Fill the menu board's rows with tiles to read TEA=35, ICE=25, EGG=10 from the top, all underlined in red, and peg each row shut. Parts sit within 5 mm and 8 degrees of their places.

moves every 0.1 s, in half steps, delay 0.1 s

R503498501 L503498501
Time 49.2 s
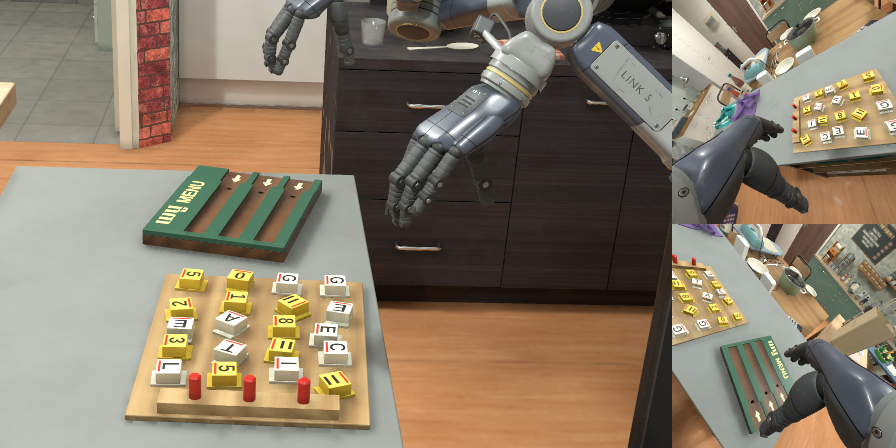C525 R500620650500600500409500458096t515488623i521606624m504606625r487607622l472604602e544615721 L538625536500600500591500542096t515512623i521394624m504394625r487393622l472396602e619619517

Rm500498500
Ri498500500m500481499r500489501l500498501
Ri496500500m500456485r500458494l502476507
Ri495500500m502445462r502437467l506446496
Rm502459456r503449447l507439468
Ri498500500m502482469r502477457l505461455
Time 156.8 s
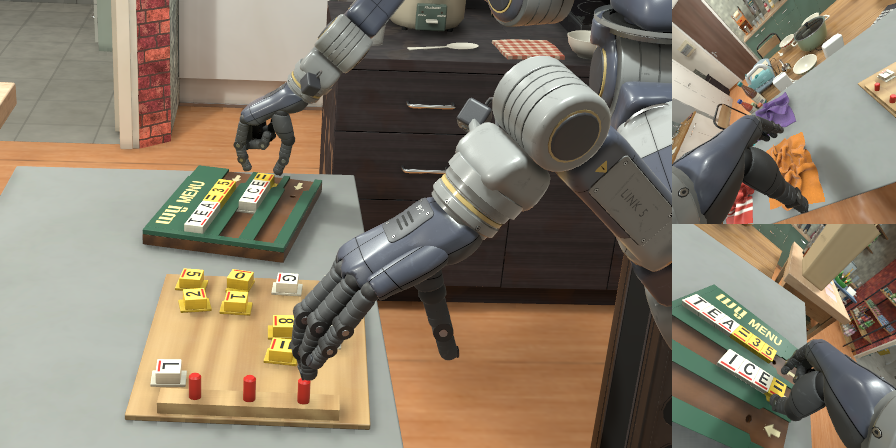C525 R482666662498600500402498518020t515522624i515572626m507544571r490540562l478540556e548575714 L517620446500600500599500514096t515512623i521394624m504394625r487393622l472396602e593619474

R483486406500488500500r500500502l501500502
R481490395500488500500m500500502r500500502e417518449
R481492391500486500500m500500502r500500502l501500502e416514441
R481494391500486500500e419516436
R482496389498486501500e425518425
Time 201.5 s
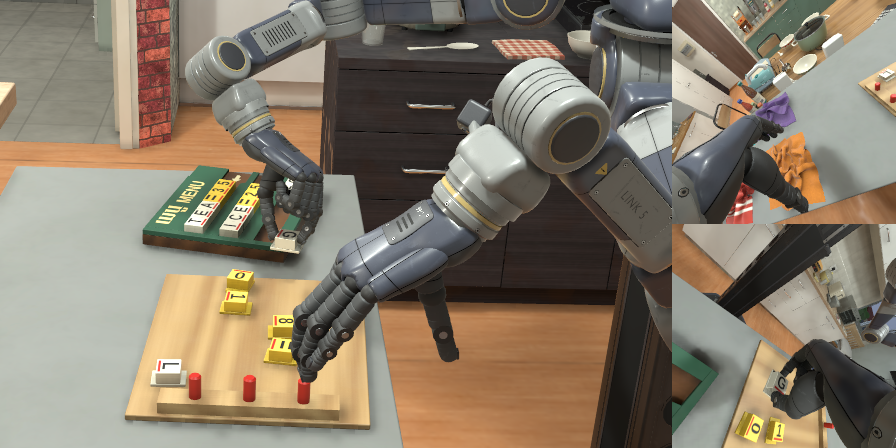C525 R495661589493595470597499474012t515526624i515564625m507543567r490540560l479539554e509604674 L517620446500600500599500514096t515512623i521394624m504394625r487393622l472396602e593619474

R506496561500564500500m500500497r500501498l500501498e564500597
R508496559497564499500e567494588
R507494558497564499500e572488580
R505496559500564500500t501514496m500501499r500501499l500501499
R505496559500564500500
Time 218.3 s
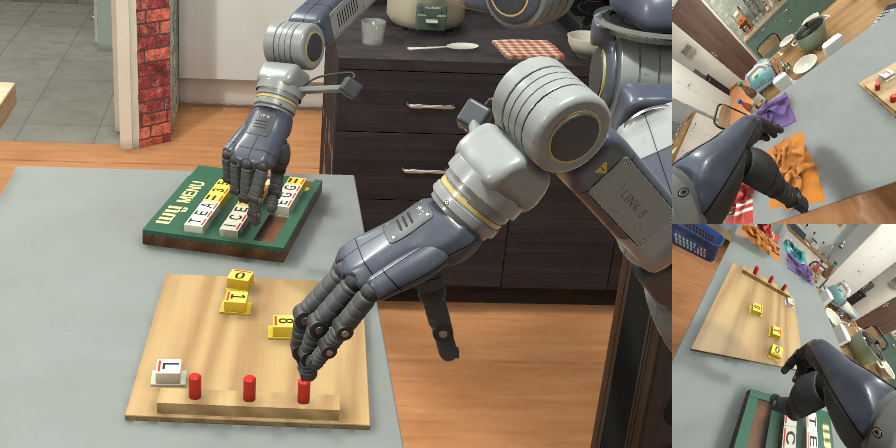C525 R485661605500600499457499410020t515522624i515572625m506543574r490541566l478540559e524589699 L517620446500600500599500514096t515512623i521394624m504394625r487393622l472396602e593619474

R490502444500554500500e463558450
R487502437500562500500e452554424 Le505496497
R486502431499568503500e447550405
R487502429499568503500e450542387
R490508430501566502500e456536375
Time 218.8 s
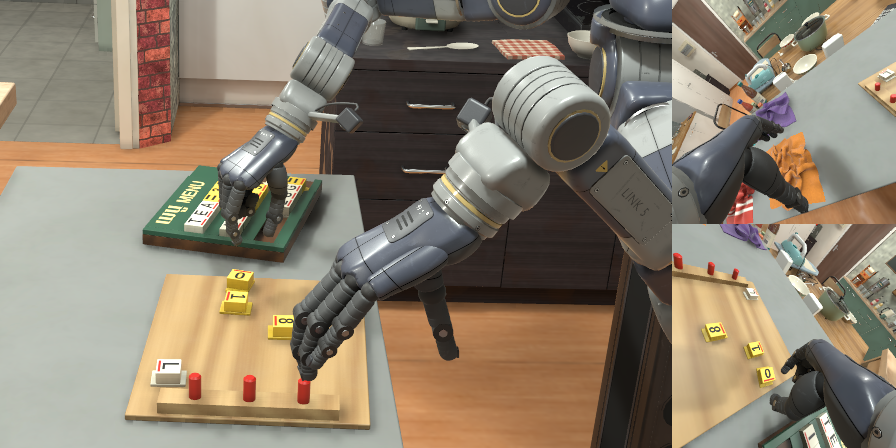C525 R483662587499600499416499445020t515522624i515572625m506543574r490541566l478540559e512603682 L517620446500600500599500514096t515512623i521394624m504394625r487393622l472396602e594619474

R489514433501564502500e468530371
R490520442501556502500e481522383
R495524456500544500500e493518409
R497524473498530501500e500514438
R500518488498514501500
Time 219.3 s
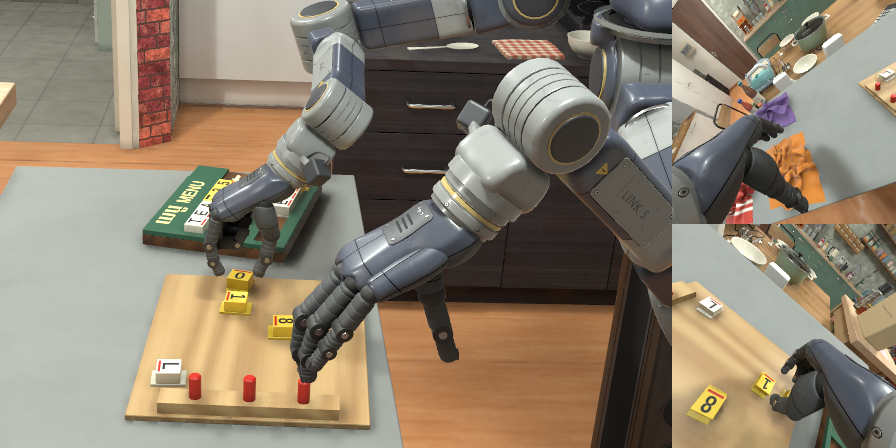C525 R480667570499600500400499497020t515522624i515572625m506543574r490541566l478540559e505611650 L516620446500600500599500514096t515512623i521394624m504394625r487393622l472396602e594619474

R501510497500504500500
hold
hold
hold
R502508503
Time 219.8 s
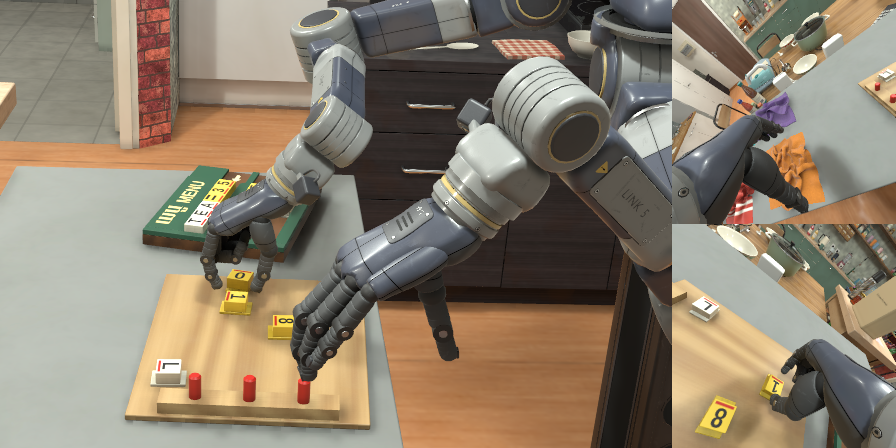C525 R479670568498600500400498504020t515522624i515572625m506543574r490541566l478540559e506612646 L517620446500600500599500514096t515512623i521394624m504394625r487393622l472396602e594619474

R501518504
R501520504
R502518503t500504500i500496500
R501512502i500495500
R501506502t500504500
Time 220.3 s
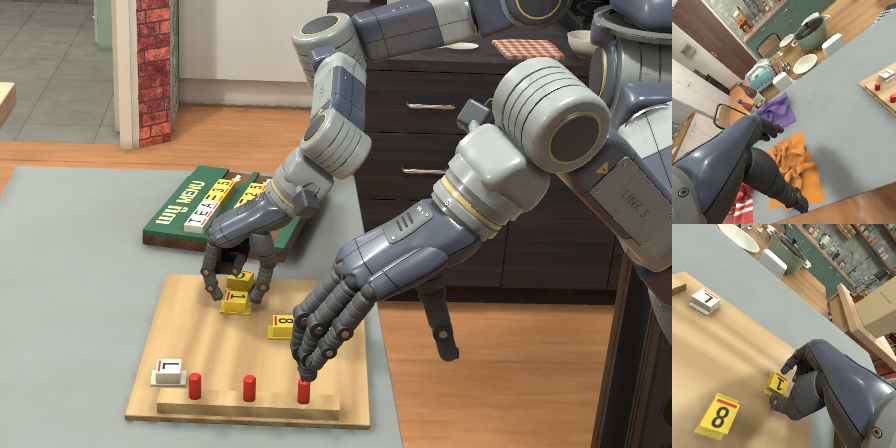C525 R479674568499600500400499504017t515524624i515571625m506543574r490541566l478540559e506615646 L517620446500600500599500514096t515512623i521394624m504394625r487393622l472396602e594619474

Rt500504500i500495500
hold
Ri500497499
Rt500507498i501492498m500500498r500500498l501500499
R501496502t501513496i502487496m500500497r500500497l501500497
R501478502t501513496m500500497
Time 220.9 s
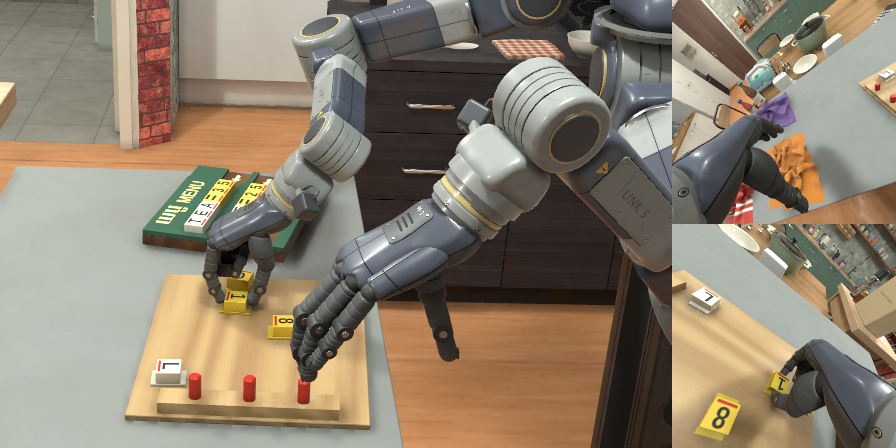C525 R479675568498600500400498504013t515527624i515567625m506544573r490541565l478540559e507615646 L517620446500600500599500514096t515512623i521394624m504394625r487393622l472396602e594619474

R502456503t501514496i502486496m500500497r500500497l501500498
R502442503501494502500m500500497r500500497l501500498e490470507
R501440502501484502500m500500497l500500498e488464515
R501458502500470500500m500500497r500500497l500500498e493472529
R501482502499458498500e499486542
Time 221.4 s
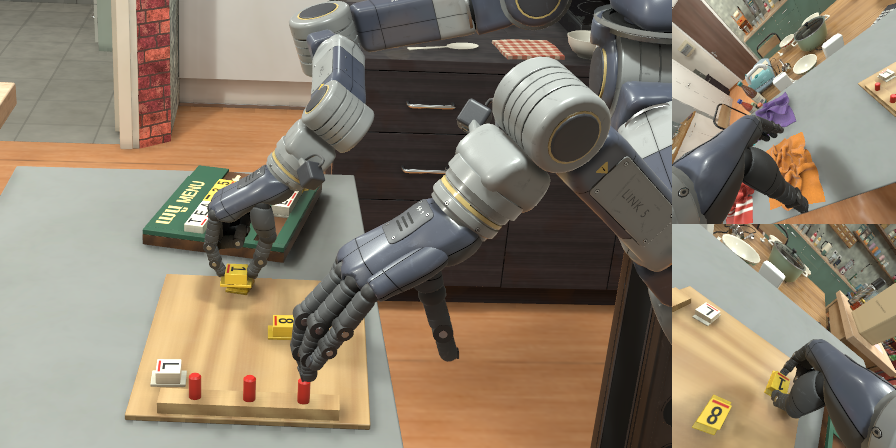C525 R479663568498600500400498498011t515528624i516566625m507544568r490540561l479540555e505609648 L517620446500600500599500514096t515512623i521394624m504394625r487393622l472396602e594619474

R502496503500446500500m500500497r500501497l500501498e504492553
R502498503500438500500
R501498502497436499500e507486555
R502498503497436499500m500501498r500501498l500501498
R503498508500436500500
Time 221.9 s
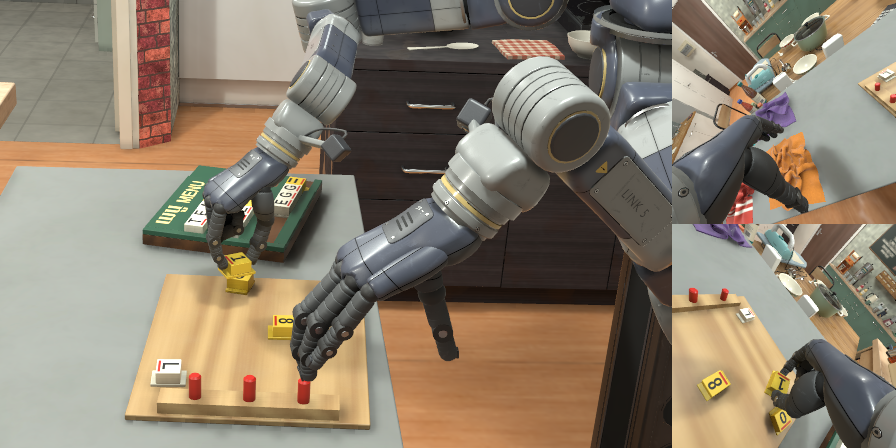C525 R479661568499600499414498449011t515528624i516566625m507544565r490541558l478541552e505606662 L517620446500600500599500514096t515512623i521394624m504394625r487393622l472396602e594619474

R504498517500436500500
R509496539500436500500r500502499e515480552
R511492564500436500500
R514490587500438500500
R519490602499440498500
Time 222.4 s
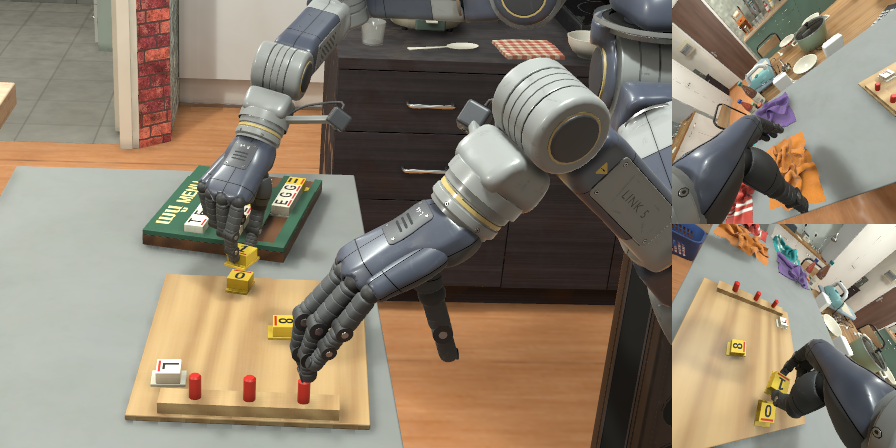C525 R480660576499600499459499409012t515528624i516566625m507545563r490543556l478542551e510601677 L516620446500600500599500514096t515512623i521394624m504394625r487393622l472396602e594619474

R525490611499438498500
R525492618500436500500e550524558
R525496622500434500500e544518545
R525496622501434497500e535508535
R525498622501434497500e526500526
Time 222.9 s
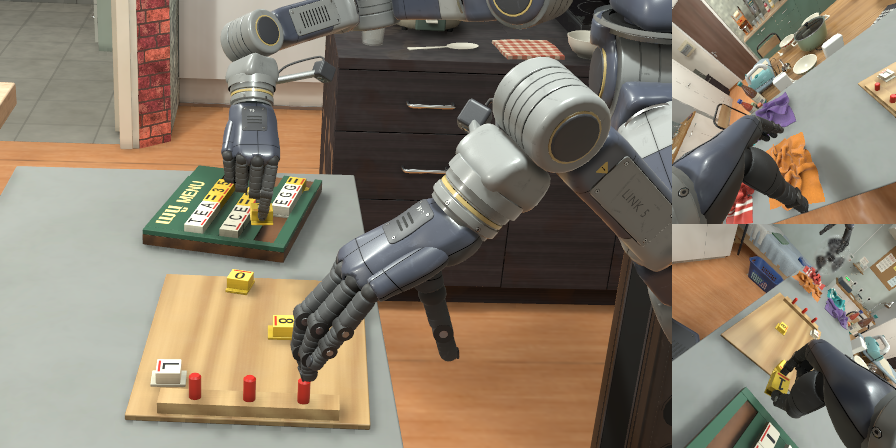C525 R485658607499600497517498401012t515528624i515566625m507545563r490543556l478542551e523607695 L517620446500600500599500514096t515512623i521394624m504394625r487393622l472396602e594619474

R526500624503434498500e518492520
R526502624503434498500e514486517
R525504622502434499500e509482513
R524506623502434499500e509478513
R526508624503434498500e504458514
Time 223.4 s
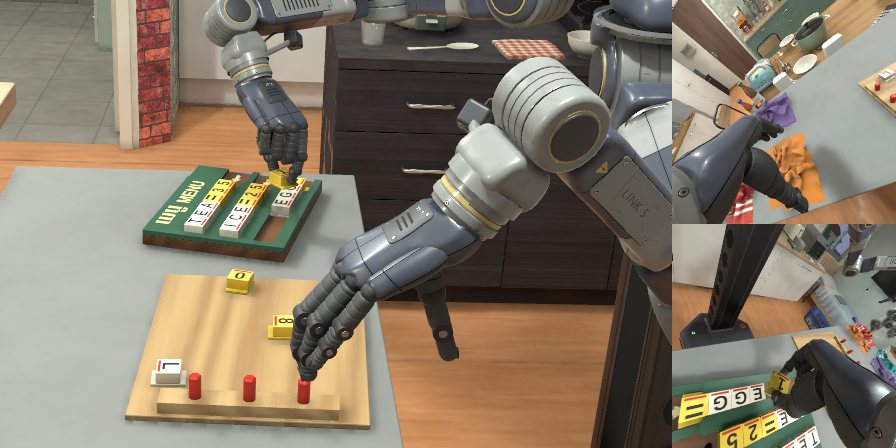C525 R491658639500600497571498429012t515528624i515566625m507545563r490543556l478542551e530604702 L517620446500600500599500514096t515512623i521394624m504394625r487393622l472396602e594619474

R524514616503438498500e502438513
R520522604504444499500e500456507
R517532580504458499500e502486503
R513538553503472498500e500502500
R509532528502486499500
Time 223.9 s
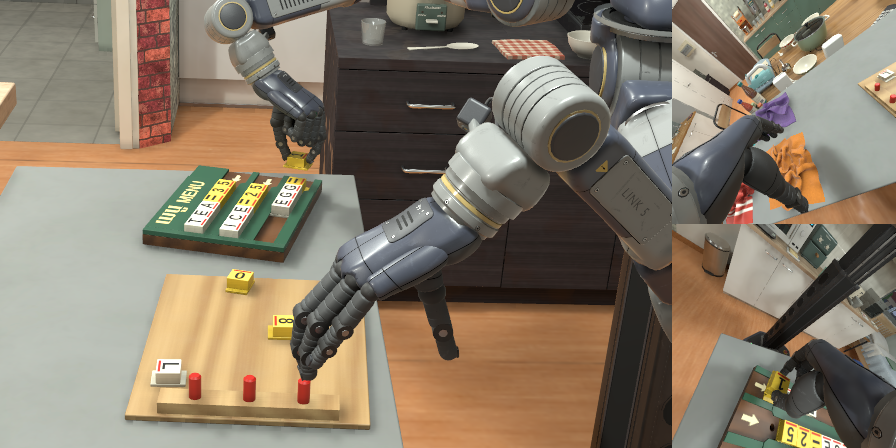C525 R496664668501600498597498474012t515528624i515566625m507545563r490543555l478542551e532595706 L517620446500600500599500514096t515512623i521394624m504394625r487393622l472396602e594619474

R502522511
R502512503502498499500
hold
hold
R501502497501502502500
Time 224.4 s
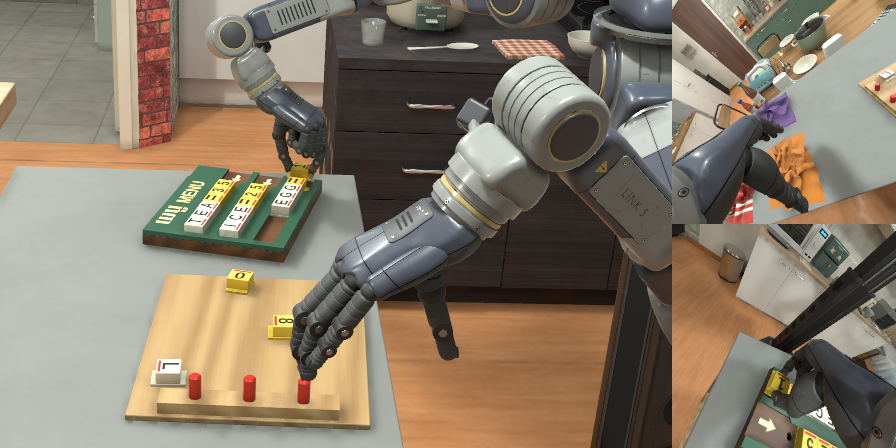C525 R497670672502600499598498481012t515528624i515566625m507545563r490543556l478542551e532597706 L516620446500600500599500514096t515512623i521394624m504394625r487393622l472396602e594619473

R499508496501504502500
R501510497
R502508499
R503504498t502513497
R504504495
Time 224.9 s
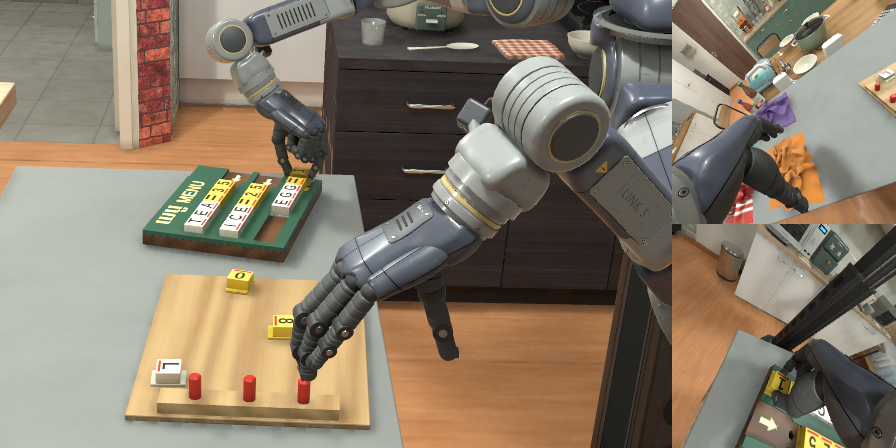C525 R497672671502600500598498480012t515528624i515566625m507545563r490543555l478542551e532598705 L516620446500600500599500514096t515512623i521394624m504394625r487393622l472396602e594619473

R502504489
R498502482
R496500476
R496498476
R496498479
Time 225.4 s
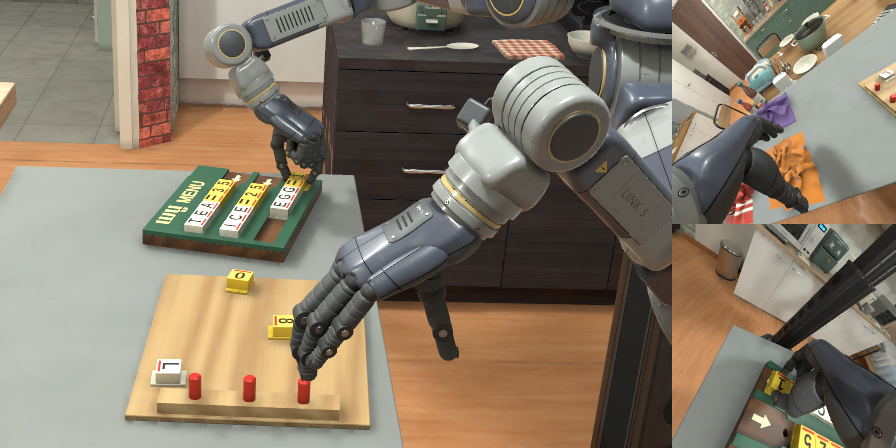C525 R496672667502600500598498479012t516528624i516566625m507545563r490543555l478542551e530599704 L516620446500600500599500514096t515512623i521394624m504394625r487393622l472396602e594619473

R496498483t501510498i501490498
R500500488t500504499i500497499
R500500493t500499500i500501500
Rt500498500i500502500
Rt500496500i500503500
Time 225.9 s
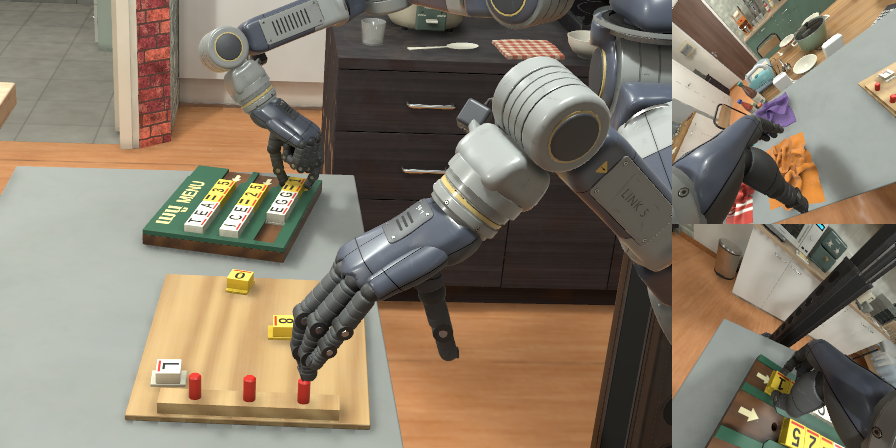C525 R495672662502600500598498480013t516527624i515567625m507545563r490543555l478542551e528600702 L517620446500600500599500514096t515512623i521394624m504394625r487393622l472396602e594619473

Ri500503500
Rt500497500m500500501
R503496501t500498500m500499505r500499502l500499501
R503486501i500501500m500500506r500498506l501498505e497488499
R502472499500502500500m500500506r500498504l500499504e499478503
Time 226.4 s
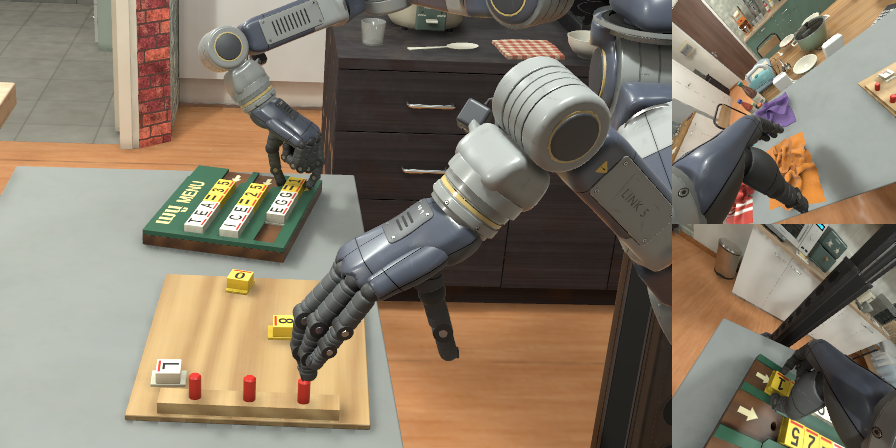C525 R495672662502600500598498480019t515523624i515571625m507544565r490543556l478541551e528600702 L517620446500600500599500514096t515512623i521394624m504394625r487393622l472396602e594619473

R497462485500510500500m500500506r500498507l501499506
R495458467500520500500
R489468443500532500500r500499505l501499504
R483484420500546500500m500500502l500500502e486508485
R482492407500556500500e485512484
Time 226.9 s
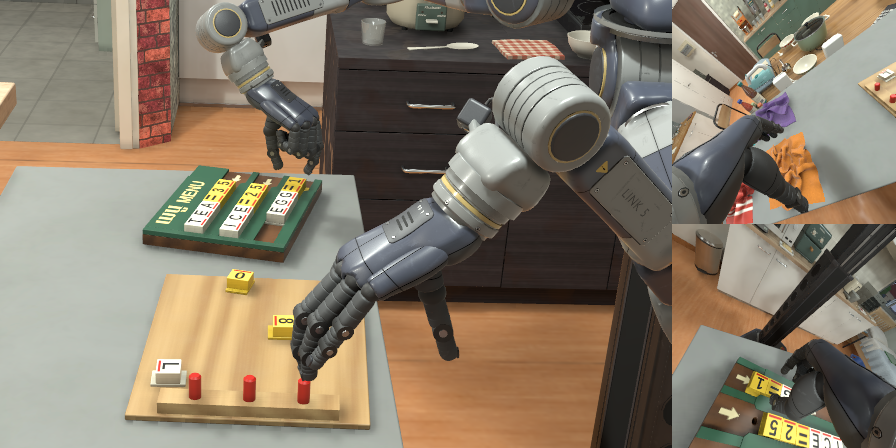C525 R494663655502600500594498465020t515522624i515572625m507544573r490540565l479539558e527597702 L517620446500600500599500514096t515512623i521394624m504394625r487393622l472396602e594619474

R482494399500560500500e488514486
R480494396498560501500e487516484
R479496394498560501500e487512484
R479500394499562503500e482506480
R481502395499562503500e481504479
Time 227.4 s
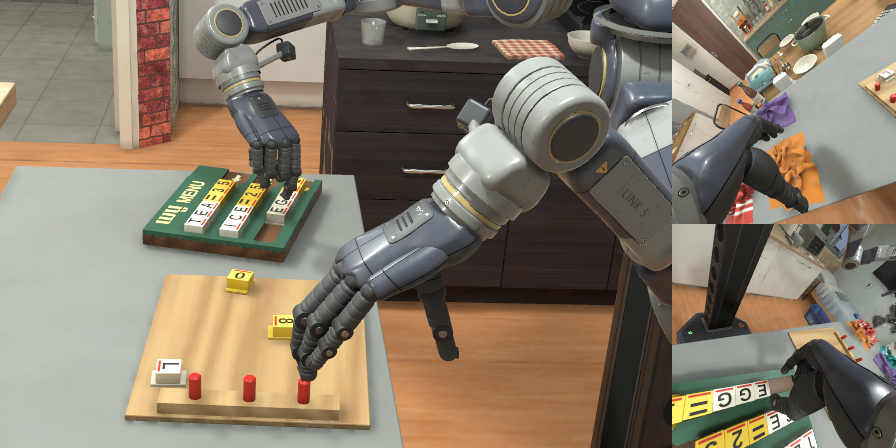C525 R488661627502600499561498421020t515522624i515572625m507544574r490540566l479539559e523600697 L517620446500600500599500514096t515512623i521394624m504394625r487393622l472396602e594619474

R481502395498562501500e479502475
R480504396498562501500e472494468
R479512399499560503500e468488462
R481520405499556503500e464482452
R486524423499546503500e468480454
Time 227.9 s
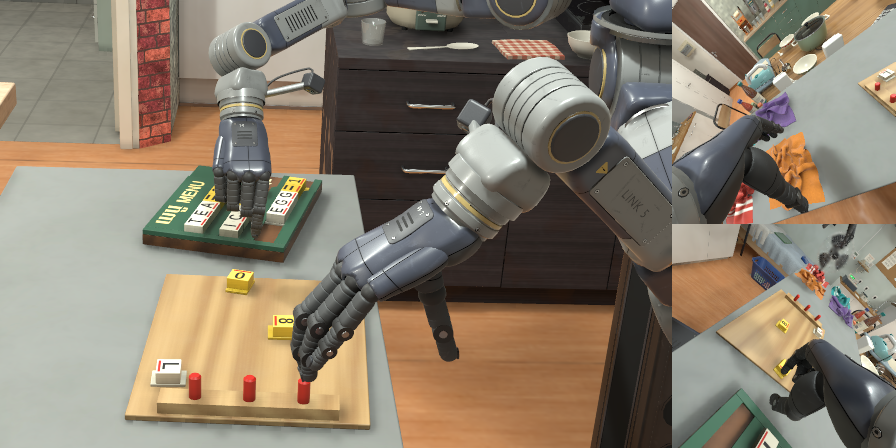C525 R482663597501600499506499400020t515522624i515572625m507544574r490540566l479539559e516598689 L517620446500600500599500514096t515512623i521394624m504394625r487393622l472396602e594619473

R490526444499534503500e474484460
R495522467498520501500e484496472
R498516489498508501500e493502486
R500510500e499500498
Re500500500
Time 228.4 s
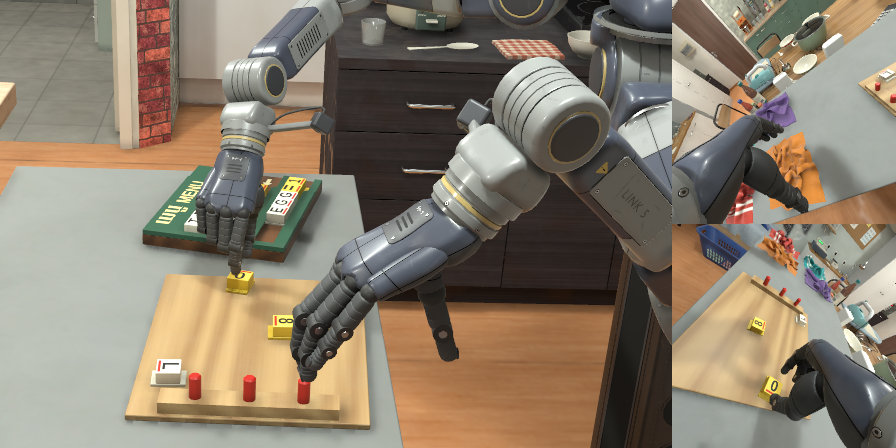C525 R479669583501600499479499402020t515522624i515572625m507544574r490540566l479539559e510595679 L516620446500600500599500514096t515512623i521394624m504394625r487393622l472396602e594619474

hold
hold
R501506504501500502500
R501514504
R501518504
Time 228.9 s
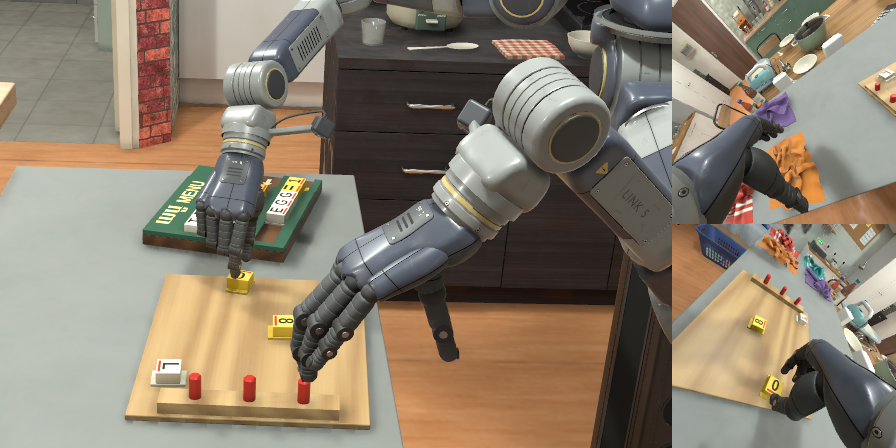C525 R479670583500600499479499402020t515522624i515572625m507544574r490540566l479539559e510595679 L517620446500600500599500514096t515512623i521394624m504394625r487393622l472396602e594619474

R502518503498500501500t500504500i500496500
R502512503i500495500
R501506502t500504500i500495500
Rt500504500i500495500
Rt500499500i500498500
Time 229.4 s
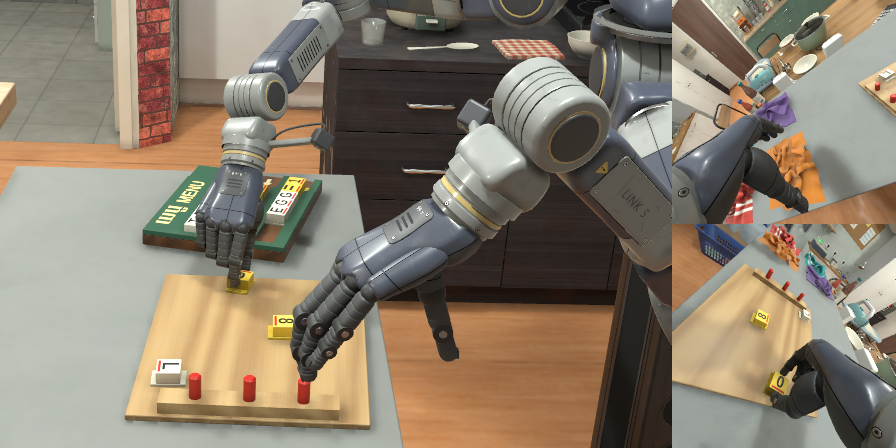C525 R479674584499600498479498402014t516526624i515568625m507544574r490540566l479539559e510598679 L517620446500600500599500514096t515512623i521394624m504394625r487393622l472396602e594619474

Rt500504499i501495499m499500499r500500499
Rt500510497i501490497m500500497r500500497l500500497
R502496503t501515496i502487496l501500497
R502478503m500500497r500500497
R502458503500502500500i502487496m500500497r500500497l501501498
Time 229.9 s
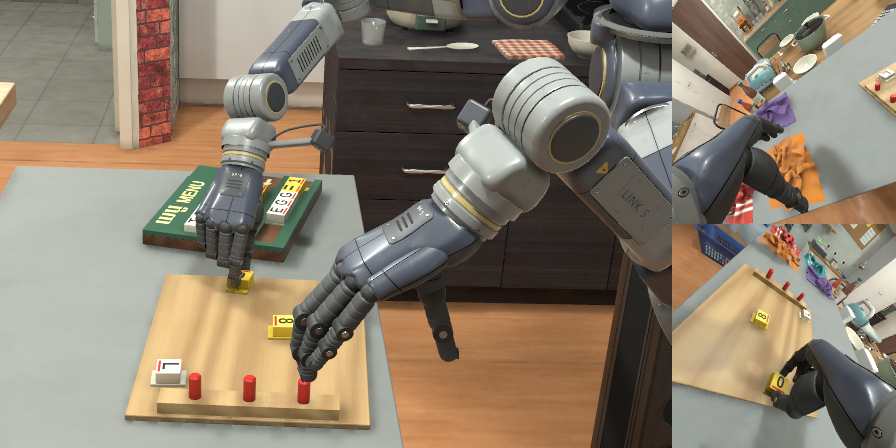C525 R479674584499600498479498402012t515527624i515565625m507544572r490540564l479539557e510598679 L516620446500600500599500514096t515512623i521394624m504394625r487393622l472396602e594619474

R506444513500506500500m500500497r500500497l501500498
R507438529500514500500m500500497r500500497l500500498e511446528
R512454554500526500500m500500497r500500497l500500498
R517476577500538500500
R520488597500548500500m500500497r500501498l500501498
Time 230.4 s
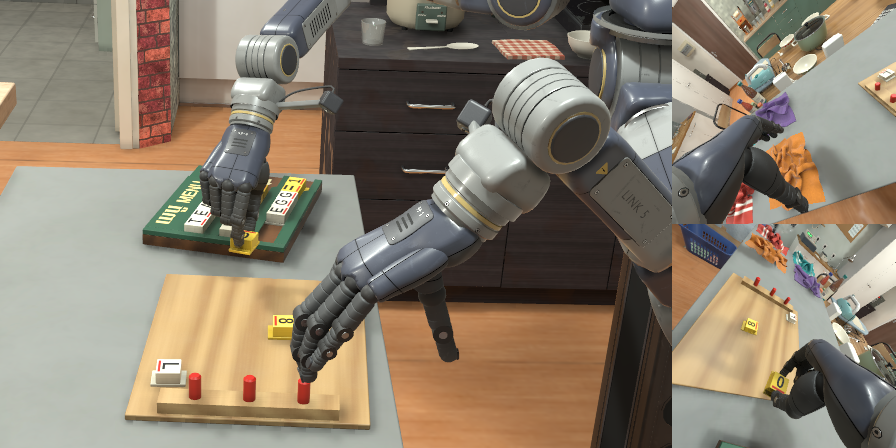C525 R480661590499600499468499405012t515527624i516565625m507544567r491540560l479540554e513586686 L517620446500600500599500514096t515512623i521394624m504394625r487393622l472396602e594619473

R525490608500554500500
R526492609500556500500m500500497r499501498l500501498
R525496611499558498500
R523498612499558498500
R523498612500556500500t502514497m500501499r500502499l500501499
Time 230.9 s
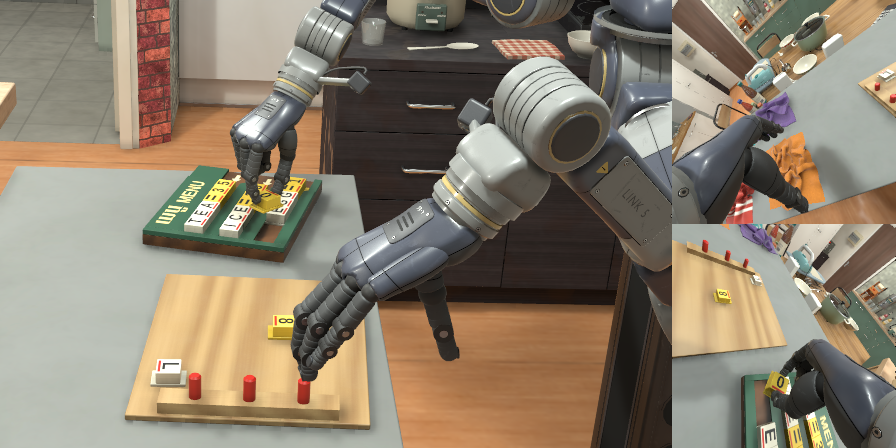C525 R486659619499600499426498433012t515527624i516565625m507544563r490541557l478541551e532578706 L517620446500600500599500514096t515512623i521394624m504394625r487393622l472396602e594619473

R525500611502556499500e594518548
R525502611502556499500e590512534
R525506611502556499500e594518529
R524508609500556500500e590520520
R523514600500552500500e577522512
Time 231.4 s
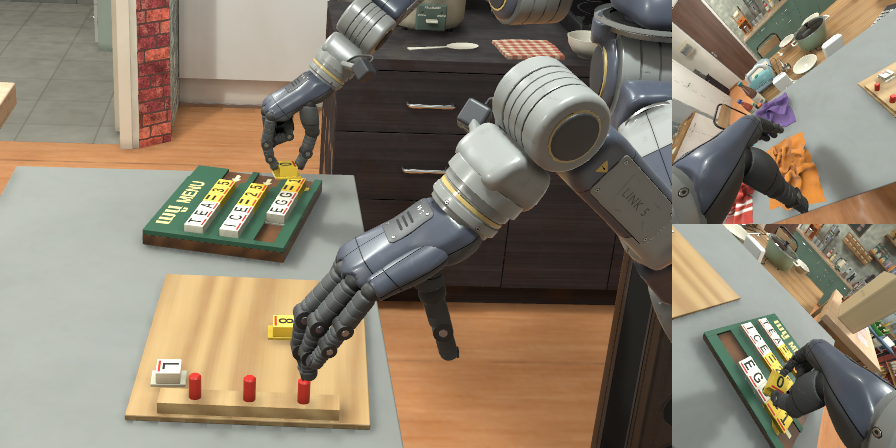C525 R492659650498600500402498481012t516527624i516565625m507545562r490542556l478542551e560584719 L517620446500600500599500514096t515512623i521394624m504394625r487393622l472396602e594619474

R520524589502544499500e562524507
R516534564502532499500e542534501
R510536541502520499500e523534499
R504530521502510499500e509528499
R502522506e499520498
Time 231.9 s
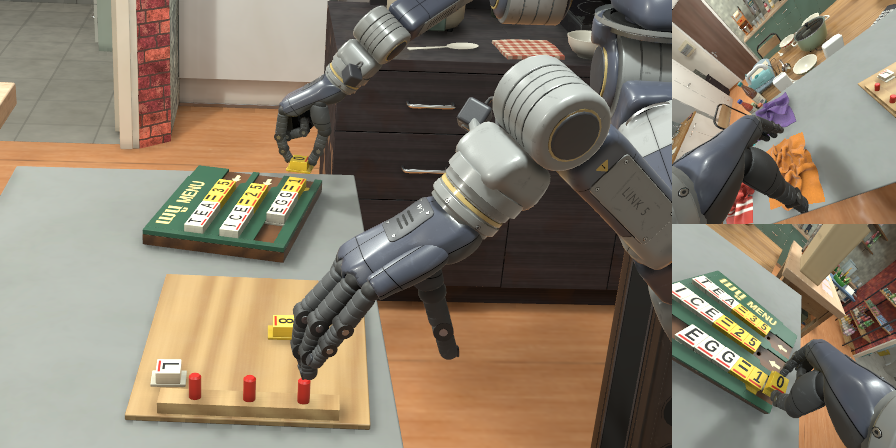C525 R497666671499600500402499518012t516527624i516565625m507545562r490542556l478542551e576592721 L517620446500600500599500514096t515512623i521394624m504394625r487393622l472396602e594619474

Re497508499
R502502499
hold
hold
R502502499
R502506499
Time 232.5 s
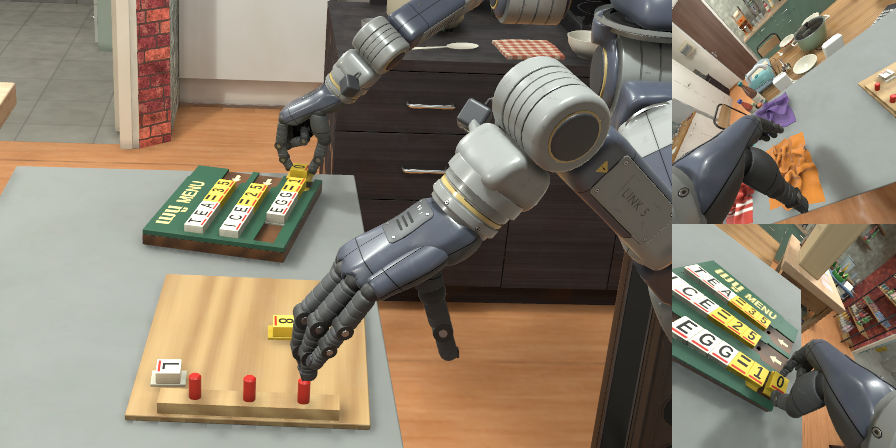C525 R497669671499600501402499519012t516527624i516565625m507545562r490542556l478542551e576594721 L517620446500600500599500514096t515512623i521394624m504394625r487393622l472396602e594619474

R503508501
R503508501498500501500
R503506498
R504504495
R501502487
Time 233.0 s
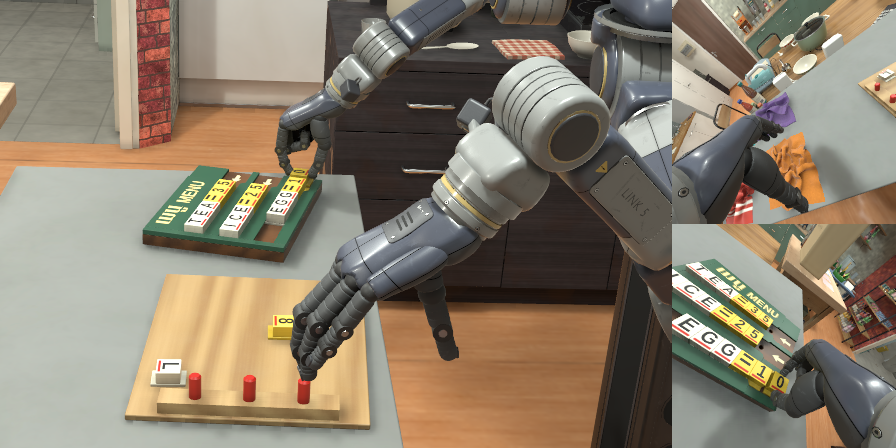C525 R497671671499600500402499519012t516527624i516565625m507545562r490542556l478542551e577597720 L517620446500600500599500514096t515512623i521394624m504394625r487393622l472396602e594619474

R498502482
R497500478
R495498474501500502500e472512497
R495498474
R496498476
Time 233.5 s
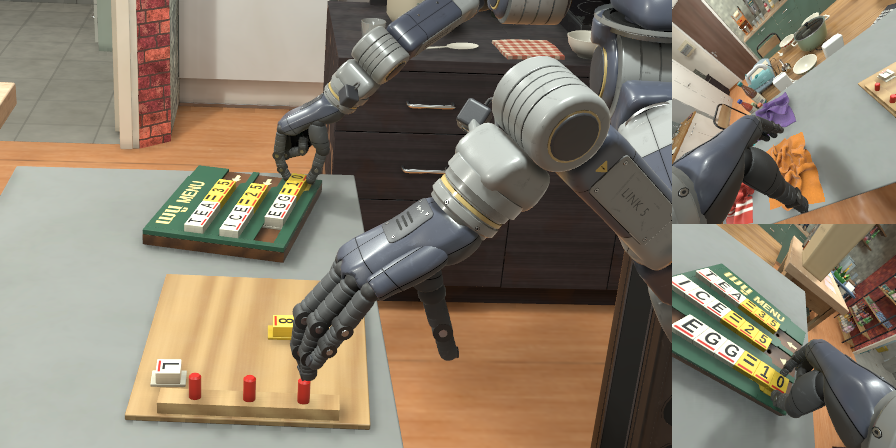C525 R496672666498600500402498519012t516528624i516565625m507545562r490542556l478542551e572600720 L517620446500600500599500514096t515512623i521394624m504394625r487393622l472396602e594619474

R497498478
R498500482
R500500488
R500498493
hold
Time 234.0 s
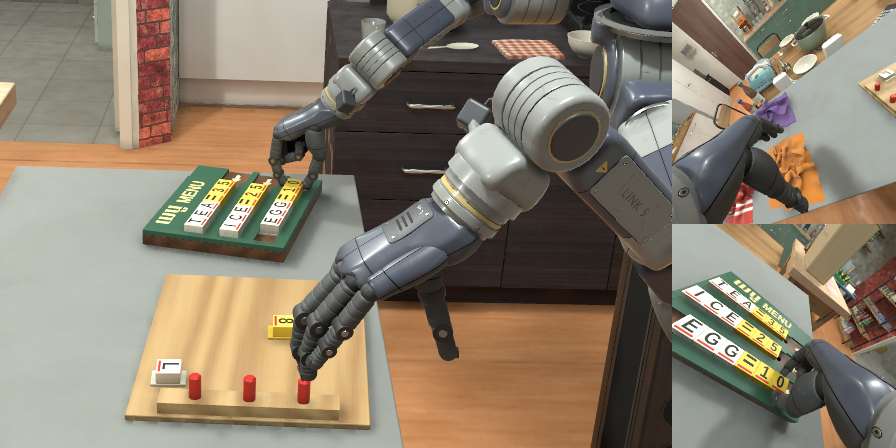C525 R495672660498600501402498519012t516528624i516565625m507545562r490542556l478542551e567604719 L516620446500600500599500514096t515512623i521394624m504394625r487393622l472396602e594619474

hold
hold
R500498493
R496498483
R496498476
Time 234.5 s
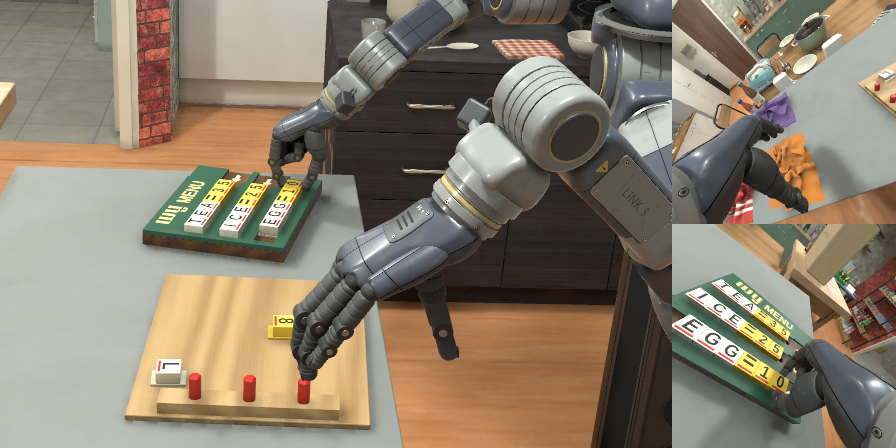C525 R495671658498600500402498519012t516528624i516565625m507545562r490542556l478542551e565604718 L517620446500600500599500514096t515512623i521394624m504394625r487393622l472396602e594619474

R495498474
R497498478
R499500484t500510497i501490497
R500500488t500504499i500497499
R500498493t500499500i500501500
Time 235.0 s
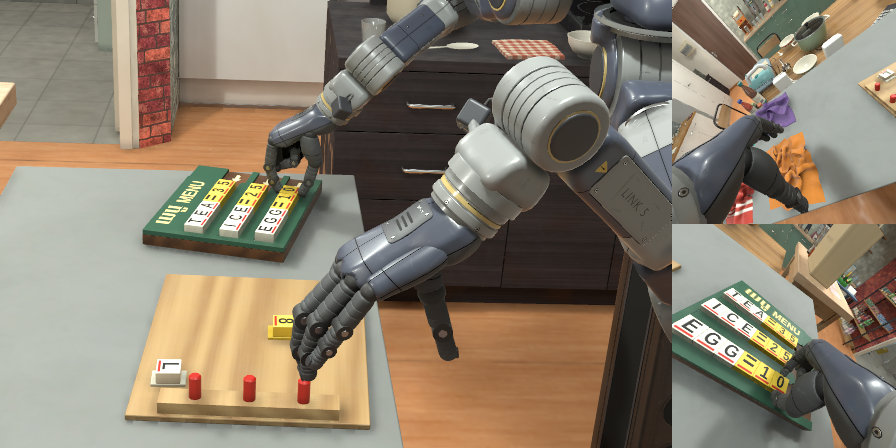C525 R493671652498600501402498519012t516527624i515565625m507545562r490542556l478542551e559608716 L516620446500600500599500514096t515512623i521394624m504394625r487393622l472396602e594619474

Rt500498500i500502500e493496500
Rt500497500i500503500
Rt500496500i500503500
Rm500500501
R501498502t500503500i500497500m500499512r500498510l501497509
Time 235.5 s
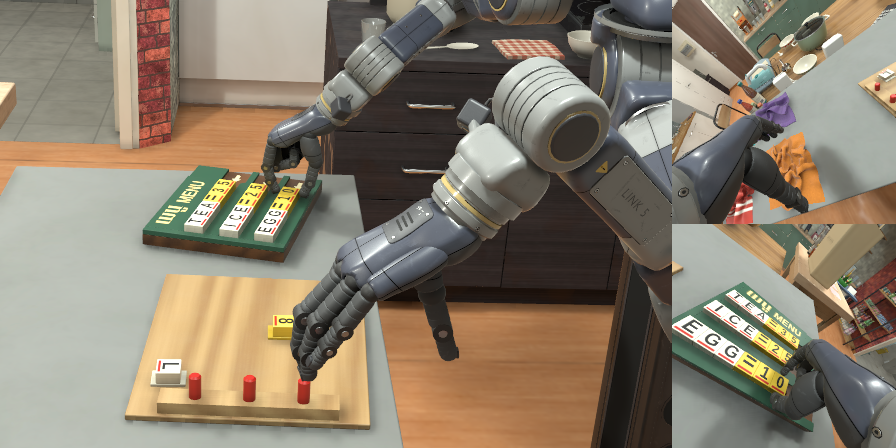C525 R493671652498600500402498519019t515523624i515570625m507545562r490542556l478542551e558608716 L517620446500600500599500514096t515512623i521394624m504394625r487393622l472396602e594619474

R501486502t500505500
R502470499t500503500i500498500
R500458488500498500500t500503499i501497499
R497454473500494500500t500508498i501492498m500500498r500500499l500500499e467480498
R494464447500488500500t500502500i500498500m499500500r500500501l501500500e441488484
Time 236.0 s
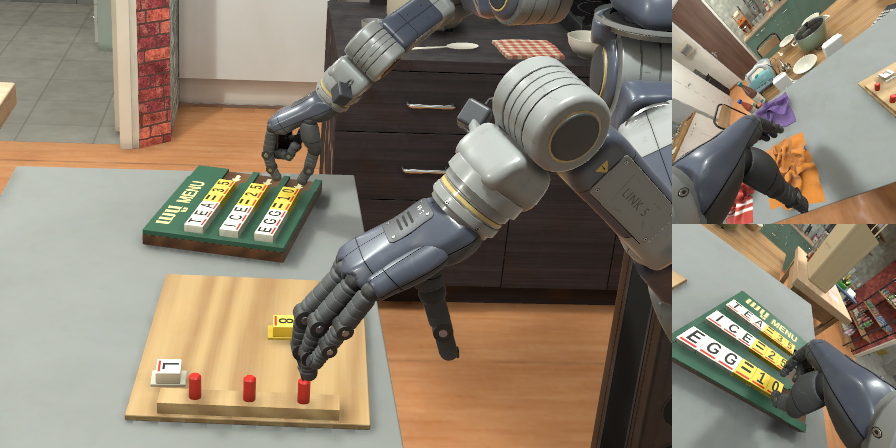C525 R493664650498600500402498518012t516528624i516566625m507544574r490540566l479539559e556606716 L517620446500600500599500514096t515512623i521394624m504394625r487393622l472396602e594619474

R489478421500482500500t500505499i500496499m500500498r500500499l500500499e420502469
R484486403500478500500t501509498i501492498m500500497r500500497l500500497e405512450
R484490391500476500500t499496501i499504501m500500501r500500501l500500501e401516436
R485490386498476501500r500500502e403510425
R485490386498476501500t499492502m500500502r500500502l500500502e411502422
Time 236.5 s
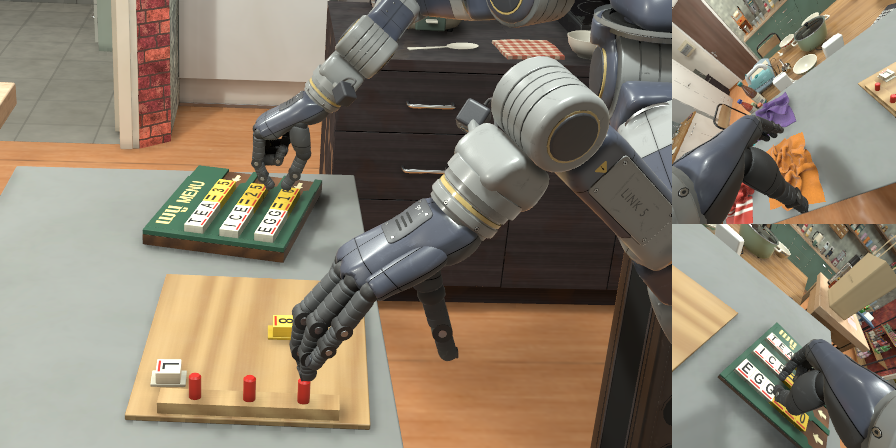C525 R489659625498600500400498499004t515533623i516562624m506544572r490540565l479539558e534606705 L516620446500600500599500514096t515512623i521394624m504394625r487393622l472396602e594619474

R483492387500476500500m500500501e420502414
R483494387500476500500e430502412
R485494386498474501500e442500411
R483494387498474501500e450496413
R483496387498474501500e458496410
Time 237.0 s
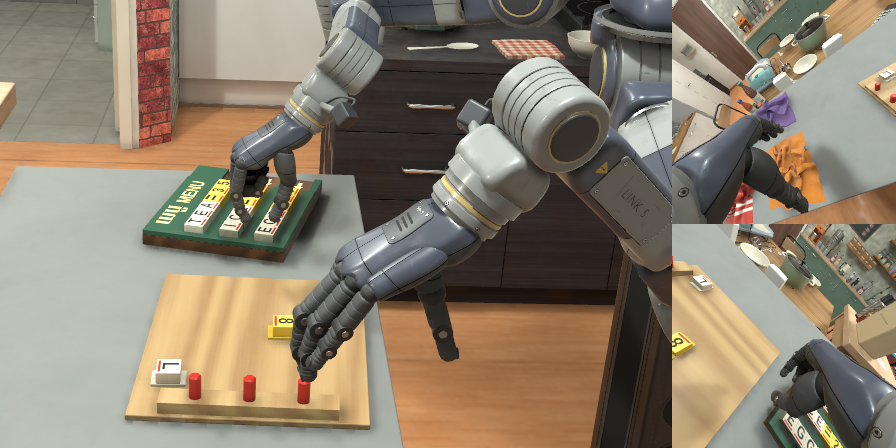C525 R484657592499600500403499475012t515527624i515566625m506544574r490540566l479539559e513607681 L516620446500600500599500514096t515512623i521394624m504394625r487393622l472396602e594619474

R483500387498476501500e466496408
R483500387498476501500e473494408
R483502387498474501500e480494408
R483502387498474501500e487496408
R482504389498476501500e495496408
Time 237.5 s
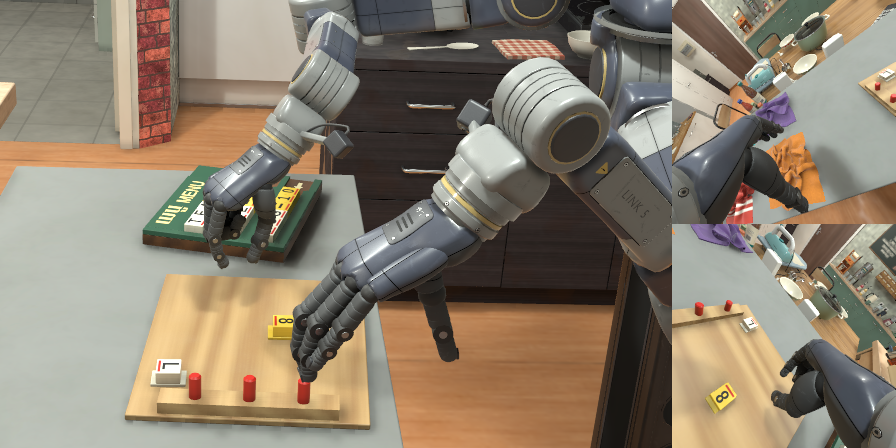C525 R479658559499600500412499452012t515527624i515566625m506544574r490540566l479539559e504605655 L517620446500600500599500514096t515512623i521394624m504394625r487393622l472396602e594619474

R482506389498476501500e502496405
R481508388498474501500e510498402
R481508388498474501500e518500397
R482510392498476501500e529502395
R485510407497480502500e533502401
